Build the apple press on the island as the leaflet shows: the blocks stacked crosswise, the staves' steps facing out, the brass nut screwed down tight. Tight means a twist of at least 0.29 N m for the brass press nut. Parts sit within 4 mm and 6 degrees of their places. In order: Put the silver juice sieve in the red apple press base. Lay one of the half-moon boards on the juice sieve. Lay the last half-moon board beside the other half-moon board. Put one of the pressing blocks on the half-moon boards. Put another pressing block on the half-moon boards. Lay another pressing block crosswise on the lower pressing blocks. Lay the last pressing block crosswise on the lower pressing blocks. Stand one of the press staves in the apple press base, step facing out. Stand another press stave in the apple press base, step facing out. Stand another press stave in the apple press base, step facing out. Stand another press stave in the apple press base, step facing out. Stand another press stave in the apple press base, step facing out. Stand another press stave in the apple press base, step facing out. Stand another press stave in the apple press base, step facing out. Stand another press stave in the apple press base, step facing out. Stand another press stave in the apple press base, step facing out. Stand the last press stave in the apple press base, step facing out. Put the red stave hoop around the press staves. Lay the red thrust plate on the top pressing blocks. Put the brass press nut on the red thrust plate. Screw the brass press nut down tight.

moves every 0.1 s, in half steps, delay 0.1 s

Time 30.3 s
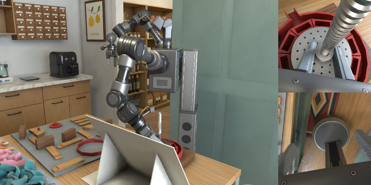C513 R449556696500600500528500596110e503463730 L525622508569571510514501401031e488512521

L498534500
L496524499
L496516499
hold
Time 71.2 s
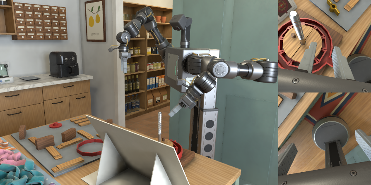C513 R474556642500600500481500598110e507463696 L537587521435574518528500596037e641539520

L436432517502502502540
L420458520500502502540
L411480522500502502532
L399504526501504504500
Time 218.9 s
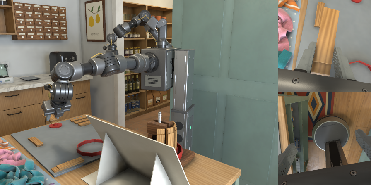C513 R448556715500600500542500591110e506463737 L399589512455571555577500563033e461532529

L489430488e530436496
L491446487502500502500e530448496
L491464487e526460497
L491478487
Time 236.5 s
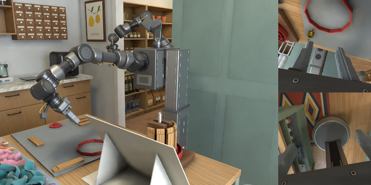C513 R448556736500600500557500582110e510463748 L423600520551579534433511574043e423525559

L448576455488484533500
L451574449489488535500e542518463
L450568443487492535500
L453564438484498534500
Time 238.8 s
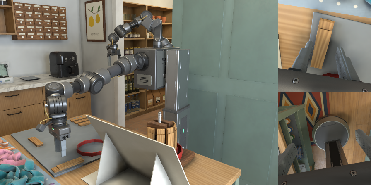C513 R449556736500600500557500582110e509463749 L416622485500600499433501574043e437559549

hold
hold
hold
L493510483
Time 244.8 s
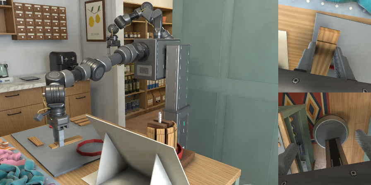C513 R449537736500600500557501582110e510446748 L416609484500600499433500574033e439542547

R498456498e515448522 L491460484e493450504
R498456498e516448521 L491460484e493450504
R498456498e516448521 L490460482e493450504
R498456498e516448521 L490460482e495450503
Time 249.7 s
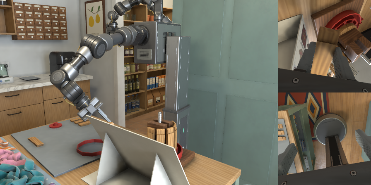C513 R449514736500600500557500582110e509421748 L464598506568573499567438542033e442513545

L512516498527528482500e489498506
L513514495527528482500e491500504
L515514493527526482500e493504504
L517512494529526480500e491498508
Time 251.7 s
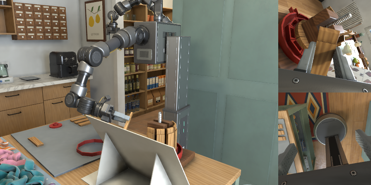C513 R449514736500600500557500582110e509421748 L489595515595527483505436423033e435526553

L514494499532516477500e487486505
L512494500532514477500e489490504
L512494500534514477500e485486507
L512494498532514477500e485490507
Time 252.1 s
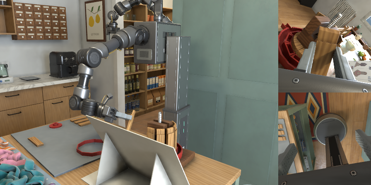C513 R449514736500600500557500582110e509421748 L492593516596518477487456411033e433529556

L512494498532512477500e489494504
L512496498532512475500
L513498495528510478500
L517504493525508481500
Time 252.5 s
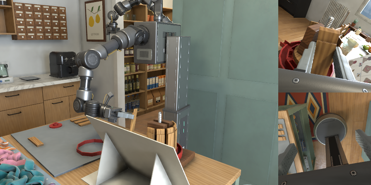C513 R449514736500600500557500582110e509421748 L495591517596508472474480406033e431531559

L522512489519506484500
L524518489516504489500
L524520487511504492500
L522520487
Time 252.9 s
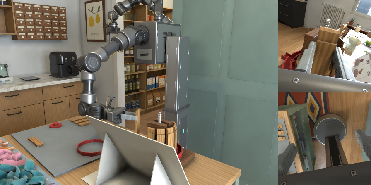C513 R449514736500600500557500582110e509421748 L500592516595502468468497405033e432536560

L518520488
L511516492
L505512493
hold
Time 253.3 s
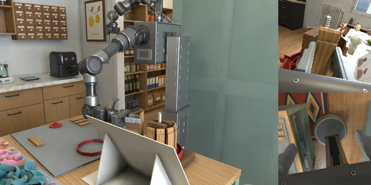C513 R449514736500600500557500582110e509421748 L504594515594501467467499406033e434540561

hold
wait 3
L499504496
hold
hold
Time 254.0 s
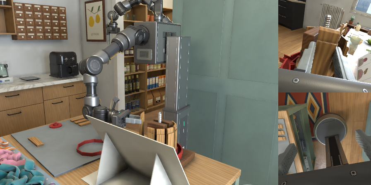C513 R449514736500600500557500582110e509421748 L504595515594501467467499406033e434540561

hold
L499506496
L499508496
L501510496502500498500
L503512493
L505514493499500496500
L505516493
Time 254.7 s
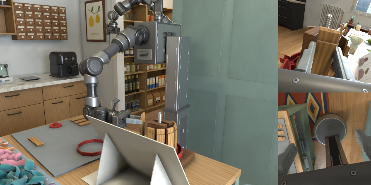C513 R449514736500600500557500582110e509421748 L505595515594501467467500406033e434541561

L503516493
L503516493500498498500
L503516495
L505516495499500496500
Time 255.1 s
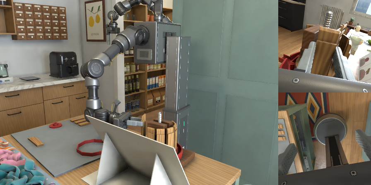C513 R449514736500600500557500582110e509421748 L506597514594500467467500406033e436545563

L503516493
L501518494
L499518494
L499518494
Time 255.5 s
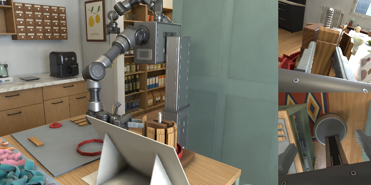C513 R449514736500600500557500582110e509421748 L507600514594498467467500406033e437549564

L499518494
L499518494
L499518494
L497518495
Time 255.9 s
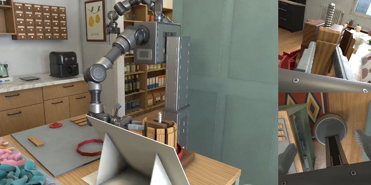C513 R449514736500600500557500582110e509421748 L507602514594498467467500406033e439552566

L497520495
L499520494
L499520494
L498518492
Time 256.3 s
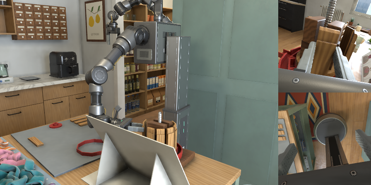C513 R449514736500600500557500582110e509421748 L507605514594498467467500406033e440555568

L498518492
L498514492
hold
L496516493
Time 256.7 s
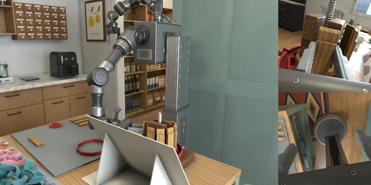C513 R449514736500600500557501582110e509421748 L507606514594498467467500406033e441557569

hold
hold
L496508491500500500500
hold
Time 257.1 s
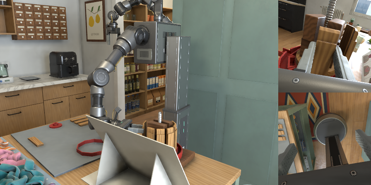C513 R449514736500600499557501582110e509421748 L507606514594497467467500406033e442558569

hold
hold
L496508493500500500500
hold
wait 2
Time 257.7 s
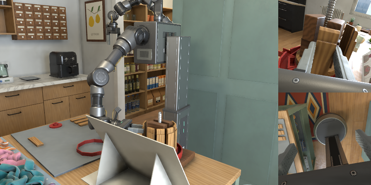C513 R449514736500600500557501582110e509421748 L507606514594497467467501406033e441557569

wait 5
L496508493500500500510
L496508493500500500506
hold
hold
L499506494
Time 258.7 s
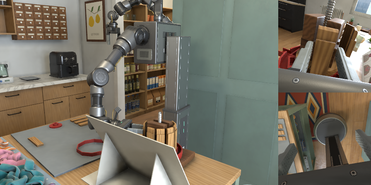C513 R449514736500600500557500582110e509421748 L507606514594498467467501406039e441557569

hold
hold
hold
hold
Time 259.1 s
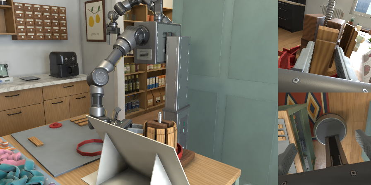C513 R449514736500600500557500582110e509421748 L507606514594498467467501406039e441557569

hold
L497510495
L495512497
L489508498
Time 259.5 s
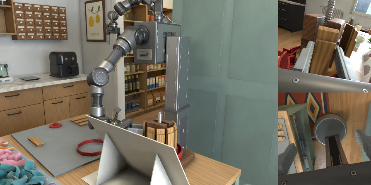C513 R449514736500600500557500582110e509421748 L507606514594498467467501406039e441557569

L485502499500498500500
L480496500
L476492501
L474490501
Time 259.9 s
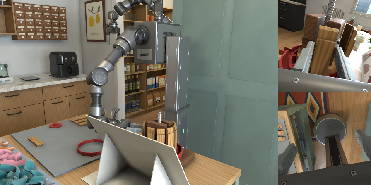C513 R449514736500600500557500582110e509421748 L505605515595498467467501405039e440556569

L476490503
L478492502
L482494500
L487498498
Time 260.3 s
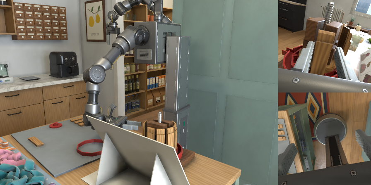C513 R449514736500600500557500582110e509421748 L500602516595498467467501405039e436552569

L491500496
hold
L497504495
hold
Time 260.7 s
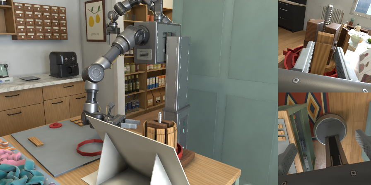C513 R449514736500600500557500582110e509421748 L499601517595498467467501405039e435551568

hold
hold
hold
B501500499
B509500491
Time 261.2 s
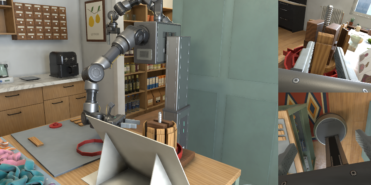C513 R449514736500600500557500582110e509421748 L499601517595498467467501405039e435551568

B524499476
L490506500 B539499461
R484508513 L485504505498500498500 B549498452
B549498451
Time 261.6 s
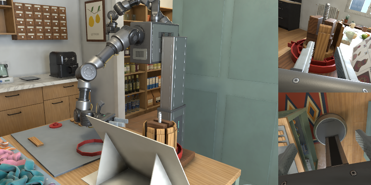C513 R444513752499600500564500577110e505421760 L473601529591498459459501409039e414551588

B541498458
B527499473
hold
R512492477 L510510480
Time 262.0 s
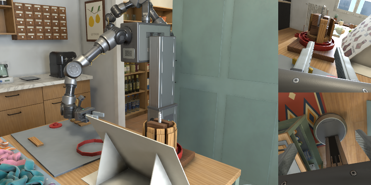C513 R440515771500600499571501571110e503421770 L450600546587497451451500413039e398551606

hold
hold
L490506502
hold
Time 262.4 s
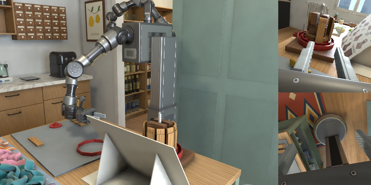C513 R442513767499600500570500571110e503421769 L452601542587498451451501413039e398551605

hold
hold
hold
hold
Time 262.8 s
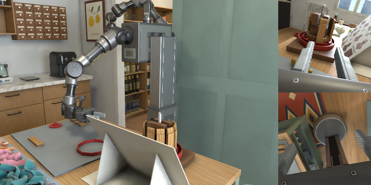C513 R442514768500600500570501571110e503421769 L452601543587498451451500413039e398551605

hold
R494504501 L493506504498500502504
L493508505499500504500
L492510512498500511500
